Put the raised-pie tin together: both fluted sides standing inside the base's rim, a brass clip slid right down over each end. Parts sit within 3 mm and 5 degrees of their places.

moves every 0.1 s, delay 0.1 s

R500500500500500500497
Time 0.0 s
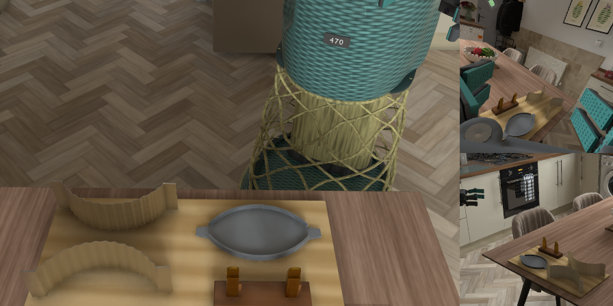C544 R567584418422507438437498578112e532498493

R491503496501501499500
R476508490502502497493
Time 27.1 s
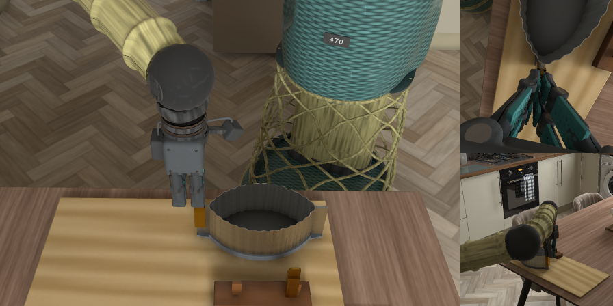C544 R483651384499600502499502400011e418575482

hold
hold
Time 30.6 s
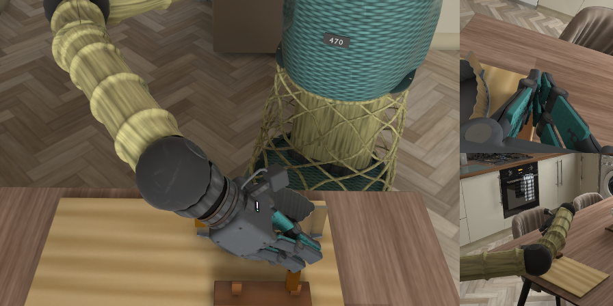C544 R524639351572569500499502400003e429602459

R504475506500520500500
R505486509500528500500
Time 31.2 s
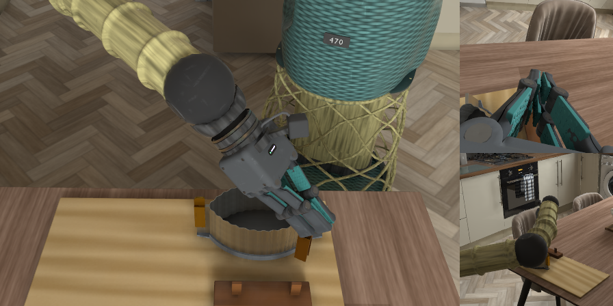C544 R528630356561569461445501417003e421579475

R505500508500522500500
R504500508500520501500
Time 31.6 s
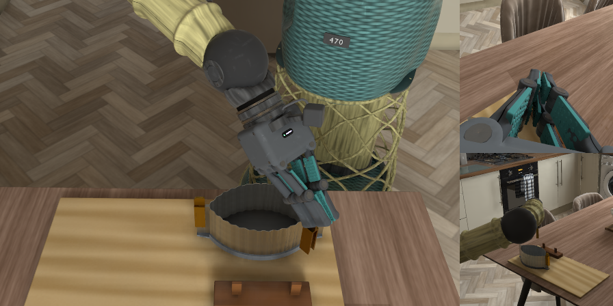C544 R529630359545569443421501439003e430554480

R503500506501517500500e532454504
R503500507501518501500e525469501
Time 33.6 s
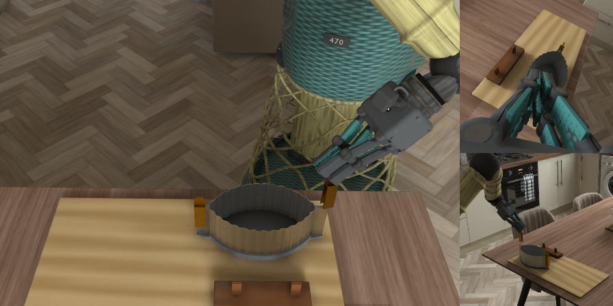C544 R538630382429569489486501599003e499530454

R503501506501511500500
hold
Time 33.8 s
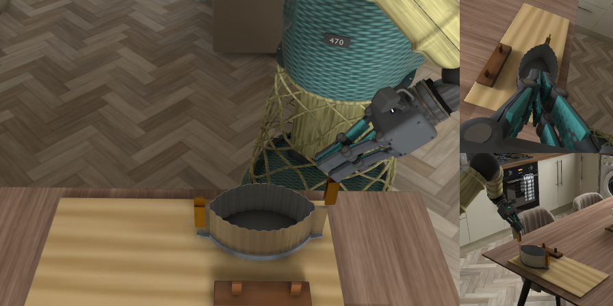C544 R539630383428570499499501600003e501531453

hold
hold
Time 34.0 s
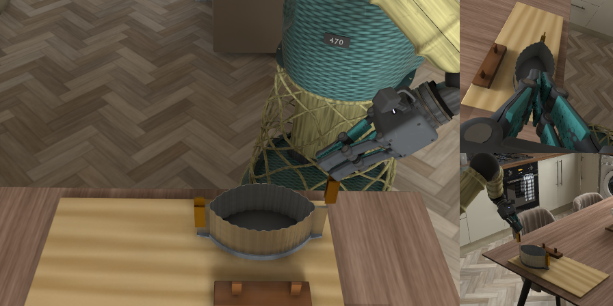C544 R539630384428569499500501600003e501530453

hold
hold
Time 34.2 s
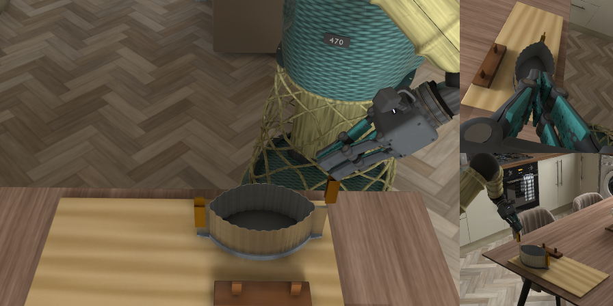C544 R539630384428569500500500600003e501531453

R499504499500501499500
R497508497501501499500
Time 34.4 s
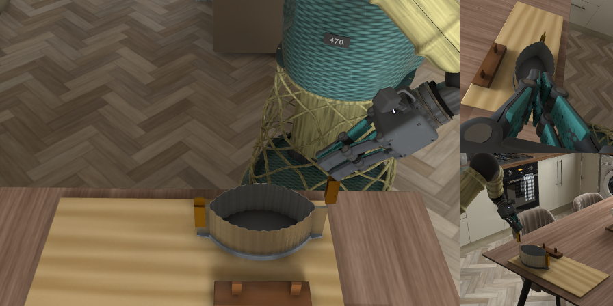C544 R539631384428569500500500600003e501531452

R498510498
R500510500
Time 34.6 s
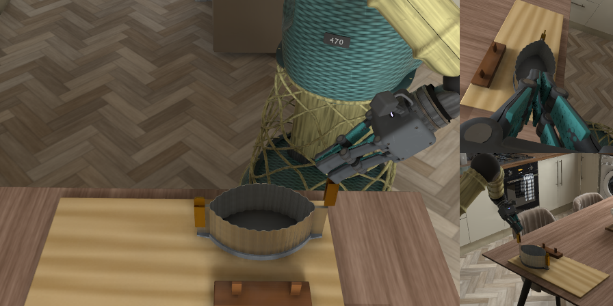C544 R538633383429570501501499600003e501532451

R501510501
R500511500
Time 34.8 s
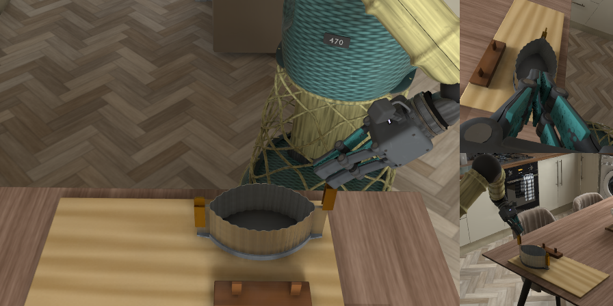C544 R538635383428570501501499600003e501533450

R500507500
hold
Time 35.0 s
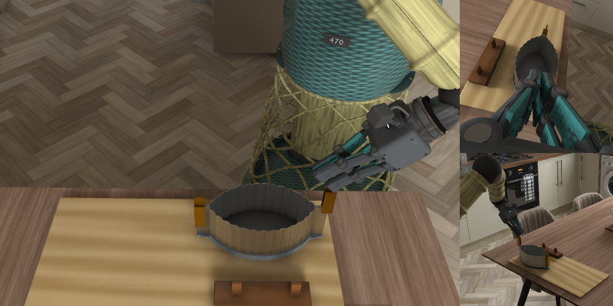C544 R538638383428570501501499600003e501534450

hold
R500500500
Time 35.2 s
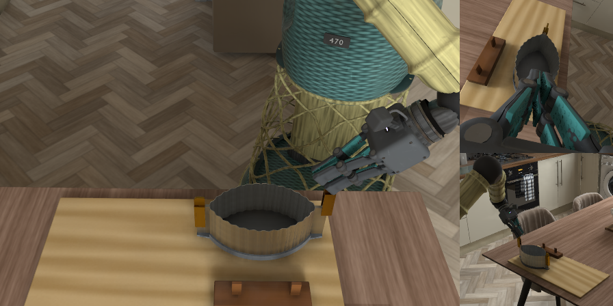C544 R538637383428570501501499600003e501534450

hold
hold
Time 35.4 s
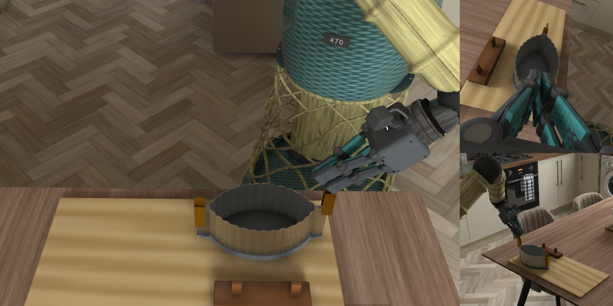C544 R538638383429570501501499600003e501534450

R500507500
R499516500
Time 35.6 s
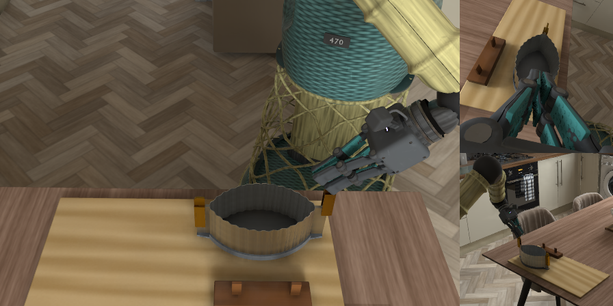C544 R538638383429570501501500600003e501535449

R496519499
R495516499499500500500
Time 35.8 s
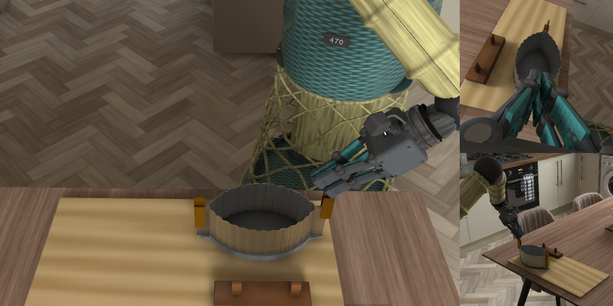C544 R538642383428570501501499600003e502537448

R497512500e496507495
R499509501
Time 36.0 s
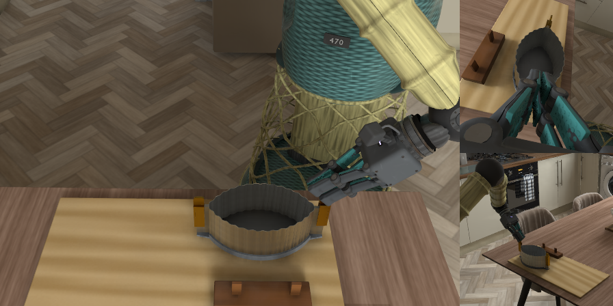C544 R537645383429570500501500600003e501538447

R499506500
hold
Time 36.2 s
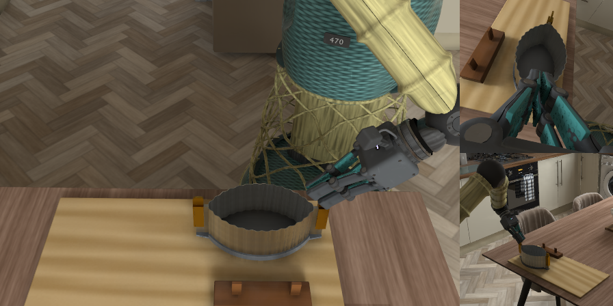C544 R537646383428570500501500600003e501538446

hold
R499504500501500500533
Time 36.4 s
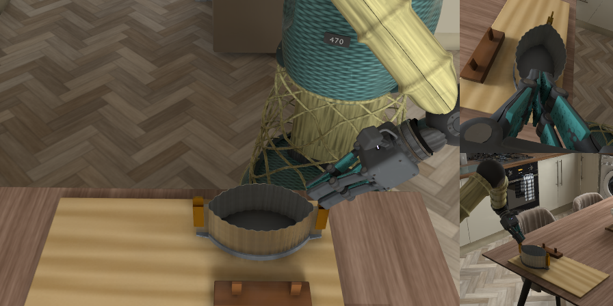C544 R537646383428570500501500600003e501539446

hold
hold
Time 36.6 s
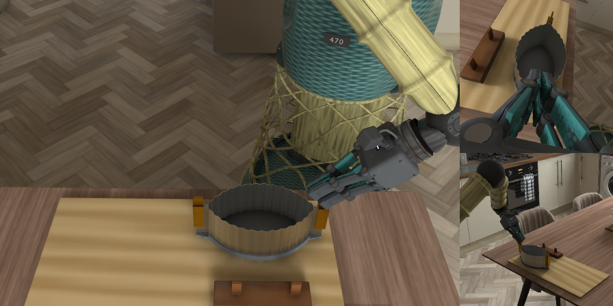C544 R537647383428570501501500600015e501539446

hold
hold
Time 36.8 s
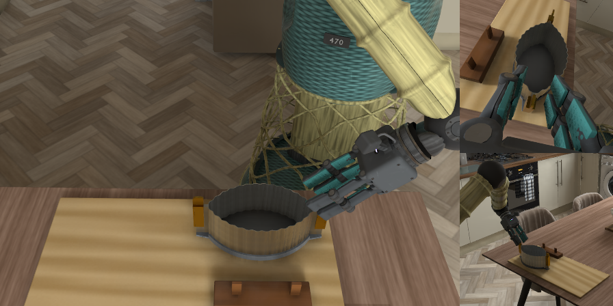C544 R536648383428570501501499600039e501539446

hold
R501492500500500500503
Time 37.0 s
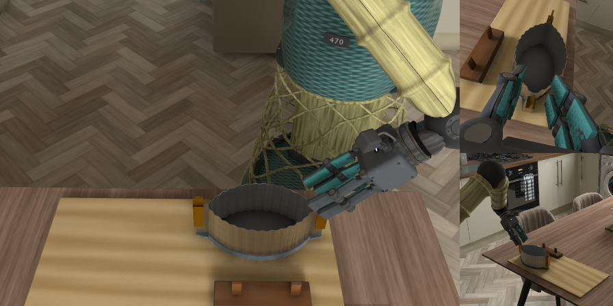C544 R536647383428570501501500600039e501539446

R503477500
R509464501499500500514
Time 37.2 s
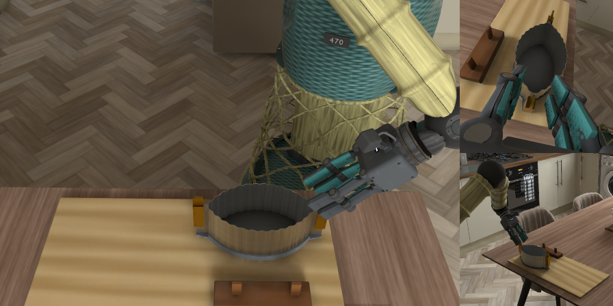C544 R537645383428570501501499600042e501537447

R516458501
R519461500500500500510
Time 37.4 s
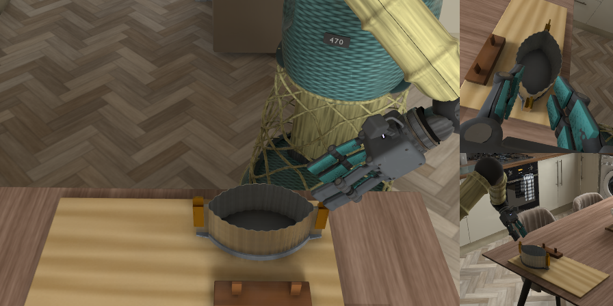C544 R539636383428570500501500600053e503532451

R517470500
R511482500
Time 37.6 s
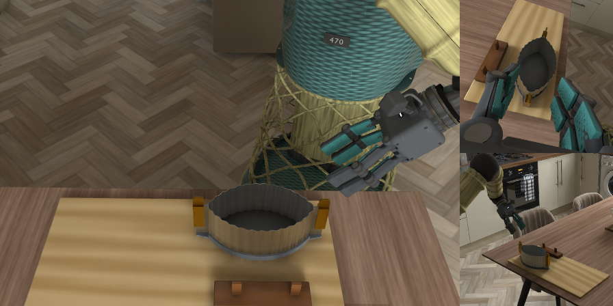C544 R544628383429570500500500600062e505530453

R505493500
hold
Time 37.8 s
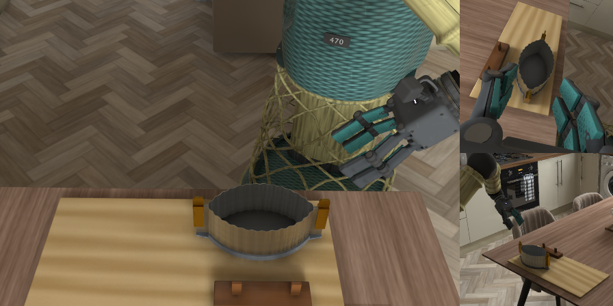C544 R545625383429570500501500600062e506529453

hold
hold
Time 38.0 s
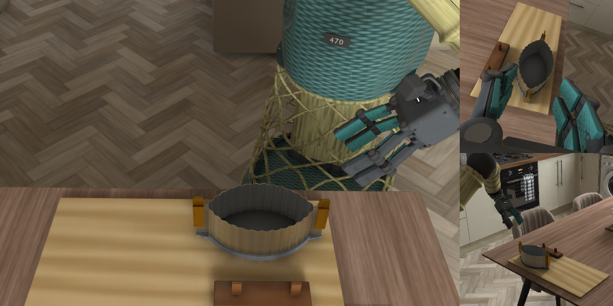C544 R545625383428570500501500600062e506529453

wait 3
R499500500
hold
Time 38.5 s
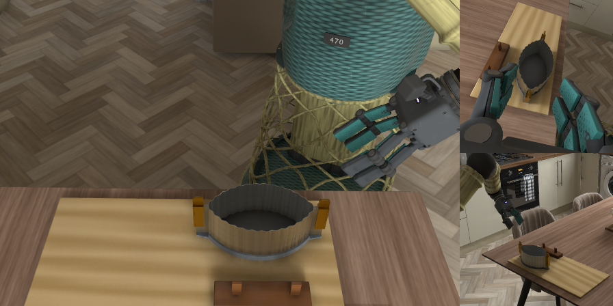C544 R545625383428570500501500600062e506529453

R500500500
hold
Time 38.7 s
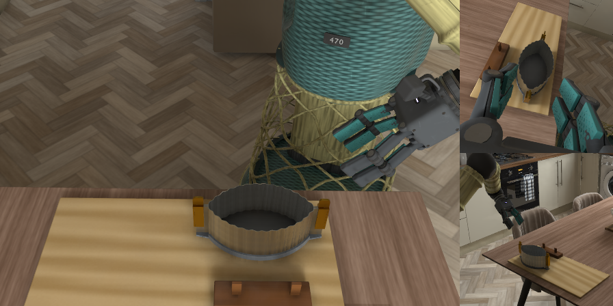C544 R545625383428570500501500600062e506529453

hold
hold
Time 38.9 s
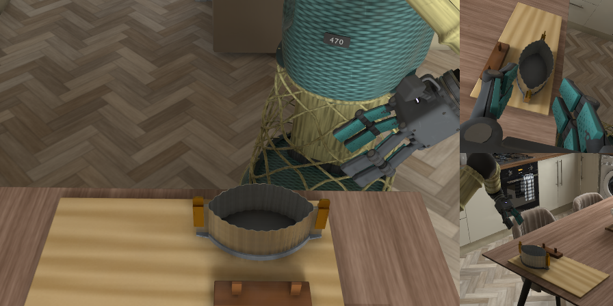C544 R545625383428570500501500600062e506529453

hold
hold
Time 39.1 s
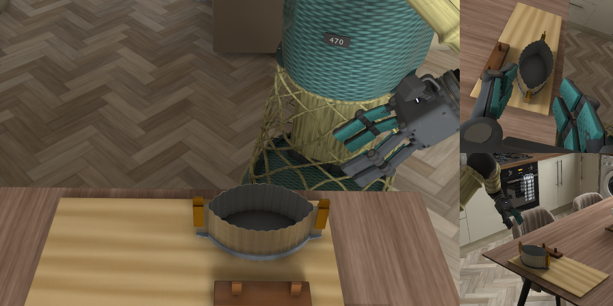C544 R545625383428570500501500600062e506529453

hold
hold
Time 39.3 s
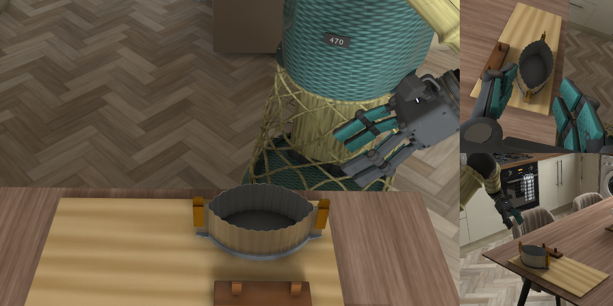C544 R545625383428570500501500600062e506529453

done
